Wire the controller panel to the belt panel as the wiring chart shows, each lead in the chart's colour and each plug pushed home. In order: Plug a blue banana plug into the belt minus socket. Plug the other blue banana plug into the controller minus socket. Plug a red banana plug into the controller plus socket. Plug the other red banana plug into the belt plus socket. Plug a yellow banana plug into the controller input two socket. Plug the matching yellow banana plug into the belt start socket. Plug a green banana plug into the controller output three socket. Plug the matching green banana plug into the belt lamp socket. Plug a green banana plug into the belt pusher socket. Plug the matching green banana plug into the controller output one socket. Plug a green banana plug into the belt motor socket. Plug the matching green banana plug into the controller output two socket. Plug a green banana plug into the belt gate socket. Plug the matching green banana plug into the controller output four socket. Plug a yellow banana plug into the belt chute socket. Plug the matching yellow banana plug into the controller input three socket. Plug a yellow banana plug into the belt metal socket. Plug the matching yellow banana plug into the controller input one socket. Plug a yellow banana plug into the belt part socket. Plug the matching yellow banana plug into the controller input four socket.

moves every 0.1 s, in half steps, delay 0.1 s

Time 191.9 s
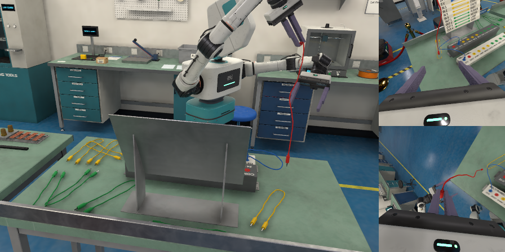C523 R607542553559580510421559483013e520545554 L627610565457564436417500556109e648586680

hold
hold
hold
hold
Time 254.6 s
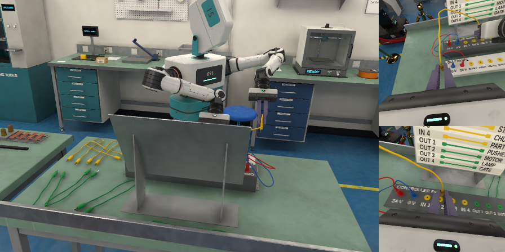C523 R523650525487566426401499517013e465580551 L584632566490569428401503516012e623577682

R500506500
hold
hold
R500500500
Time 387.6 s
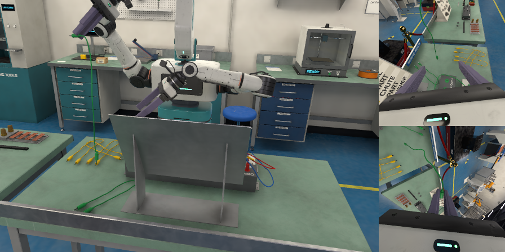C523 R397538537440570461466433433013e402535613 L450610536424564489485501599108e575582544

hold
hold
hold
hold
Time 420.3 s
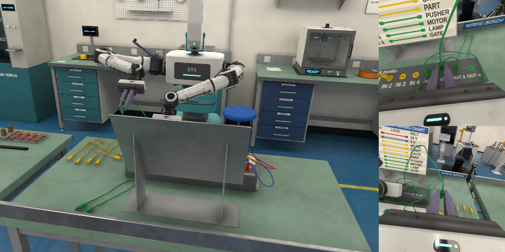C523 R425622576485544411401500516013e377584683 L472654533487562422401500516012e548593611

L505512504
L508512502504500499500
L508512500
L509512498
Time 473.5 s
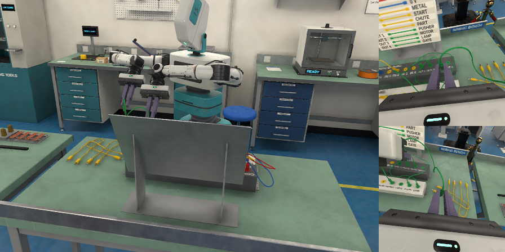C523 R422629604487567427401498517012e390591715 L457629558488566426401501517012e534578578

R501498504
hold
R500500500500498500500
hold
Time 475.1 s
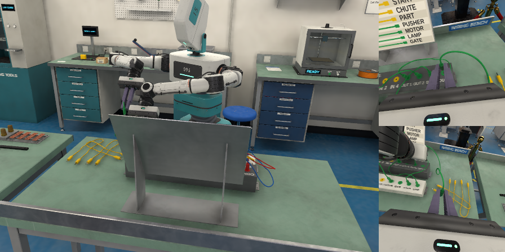C523 R422633604487567427401498516012e389593716 L447649538488567426401501517012e528591578

L500520500
L499510502
hold
L500502500
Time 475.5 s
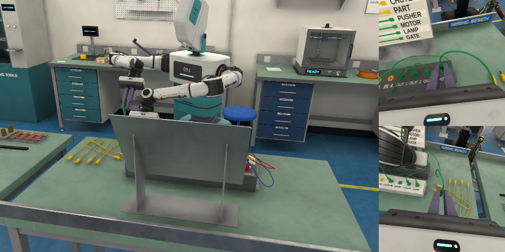C523 R422633604487567427401498516012e389593716 L446654538488567426401501517012e527594577

hold
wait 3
L501500496
L503504497
L502506499
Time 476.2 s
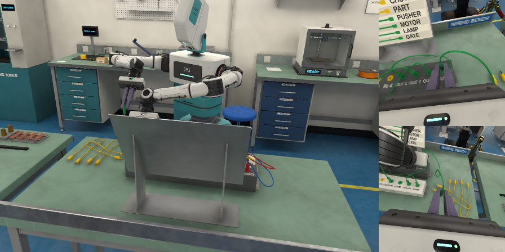C523 R422633604487567427401498516012e389593716 L446654538488567426401500517012e527594577

L500508500
L500510500
L500512500
L500512500
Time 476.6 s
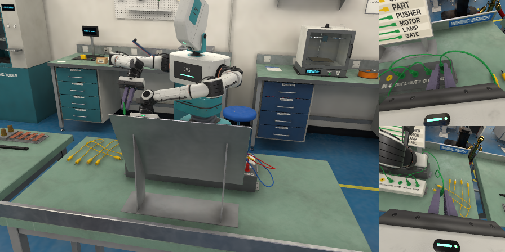C523 R422633604487567427401498516012e389593716 L447656537488567426401500517012e528595577

L501512498
L501514498e498500501
L501518498
L501516498
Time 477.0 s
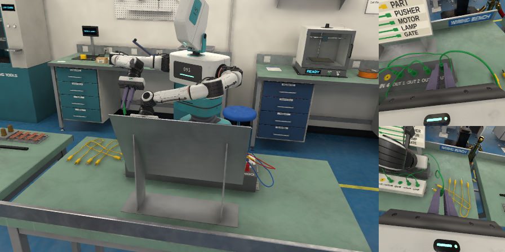C523 R422633604487567427401498516012e389593716 L447658538487566426401500517012e527595577

L501518498
L501522498
R499502498 L501526498
L501526498
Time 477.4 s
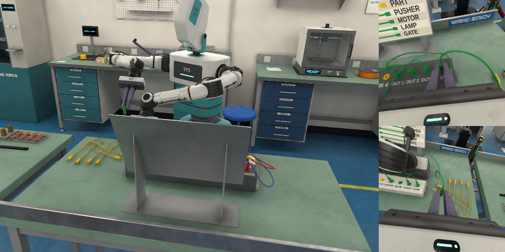C523 R422632604487567427401498516012e389593716 L447659538487566426401500517012e527596578

L502528499
L502532499
L499504498502500499500
hold
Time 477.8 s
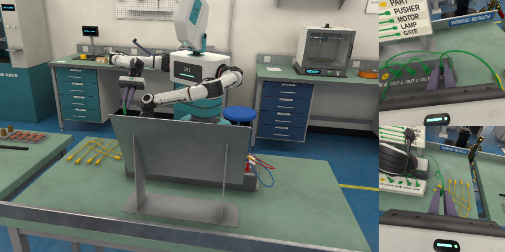C523 R422632604487567427401498516012e389593716 L447660538487565425401500517012e527596578

L501504498
hold
hold
hold
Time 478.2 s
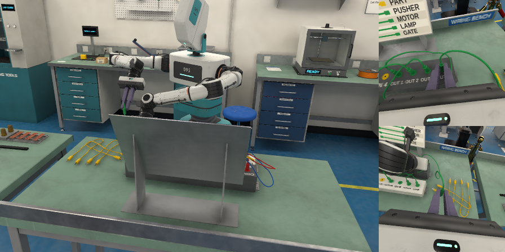C523 R422633604487567427401498516012e389594716 L447660537487566426401500517012e527596578

L500500500
hold
hold
hold
L500500500500500500515
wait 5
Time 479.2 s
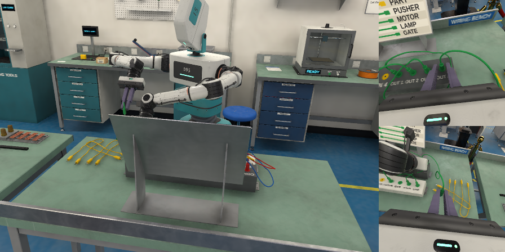C523 R422633604487567427401498516012e389594716 L447660537488566426401500517027e527596578

hold
R510500493 L501498504504500499500
R528500483 L504492514511500497500
R553502468 L506480529522500496500
R575502451 L508468544533500495500
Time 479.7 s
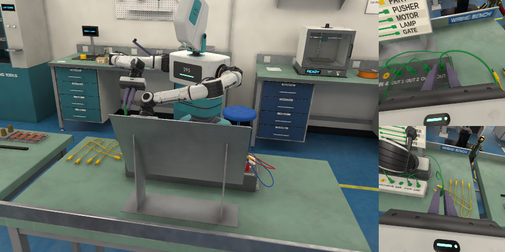C523 R424633602487567427401498516012e390593712 L447659539488569428401500517027e527595577

R590502441e533488395 L511460553540500491500
R597502439 L513456562546500491500
R597502439 L510450565548500491500
R597502439 L511442564546500493500
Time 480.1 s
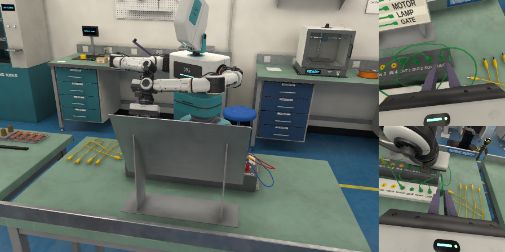C523 R446633589487568427401498516012e400591685 L449649552493589455401500517027e529589577

R597504439e572494404 L507426548535500494500
R595508440e572494417 L505410526520500495506
R584524448498500499500 L513408500509500498500
R569544456 L527418479
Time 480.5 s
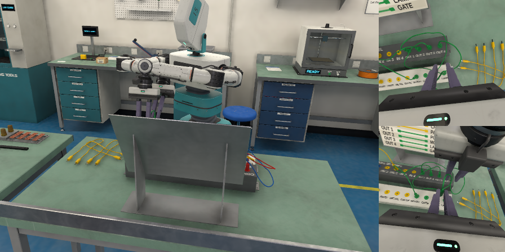C523 R464635577487568428401498516012e412591670 L451635560496597475402500517027e527583579

R552566465 L550442450
R536580475 L573468430500500500497
R523578486 L584482420
R512564493500500500500 L584486420
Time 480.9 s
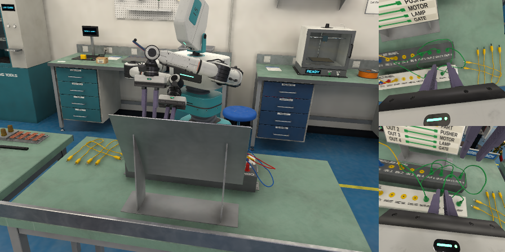C523 R477650569487567427401498516012e424601659 L464621549496597477402500518033e539578576

R504548499 L567490436
R502534501 L546494457
R498520501 L523496478
R498510501
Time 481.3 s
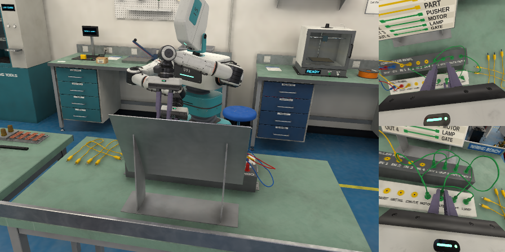C523 R479659568487567427401498517012e425605659 L476619537495597477402500518030e547578574

hold
hold
hold
hold
hold
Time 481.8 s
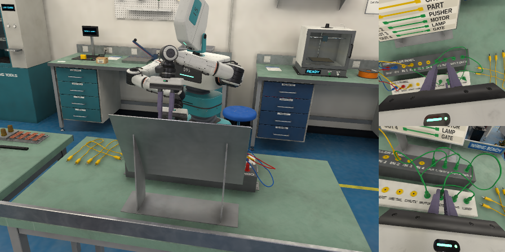C523 R478660569487567427401498517012e425605659 L477619537496597477402500517030e547578574

hold
L498500499
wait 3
R500502500
R498502501
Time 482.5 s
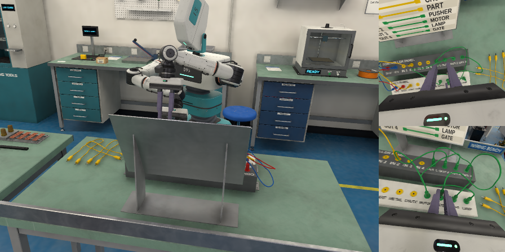C523 R478660569487567427401498517012e425605659 L477619536496597477402500517030e547578574

R496504501
R498506501
R500508500e500498500
R500510500e500498500
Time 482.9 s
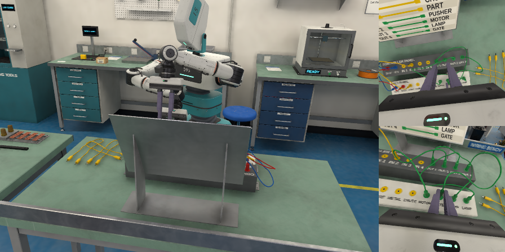C523 R478662569487567427401498517012e425606659 L477619536496597477402500517030e547578574

R500510500
R500514500
R499514498
R498514499
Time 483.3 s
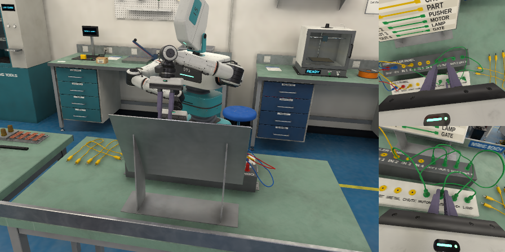C523 R478663569487567427401498516012e425606659 L477619537496597477402500517030e547578574

R500516500
R498516499
R499520502
R498524501
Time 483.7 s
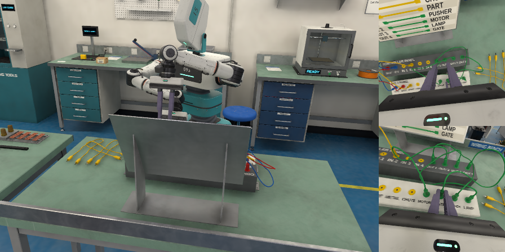C523 R478664568487566426401498516012e425608659 L477619537496597477402500517030e547578574

R498528501
R498530501
R498534501
R496532499
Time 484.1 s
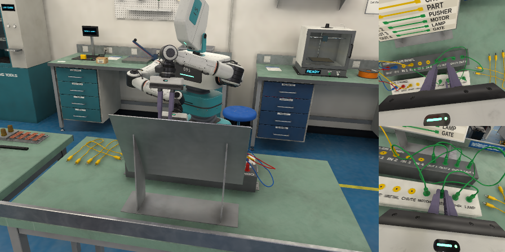C523 R478666569487565425401499516012e425609660 L477619537496597476402500517030e547578574

R498502499504500499500
hold
hold
hold
